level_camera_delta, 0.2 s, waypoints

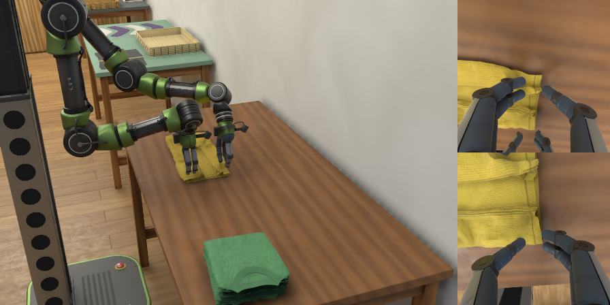R -158 824 1613, 2 100 1, 31 0 -95, 26, tips 0 -22 146, 12 21 147, -12 21 147. L -33 822 1653, -3 100 -1, 31 0 -95, 26, tips 0 22 145, 12 -21 146, -12 -21 146. Base. Camera 876, -1 43 90, 100 3 0

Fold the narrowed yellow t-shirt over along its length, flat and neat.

R499508499501500500501t500500500i500499500m500500500 L498508501503500501501t500500500i500500501m500500500 B500500500
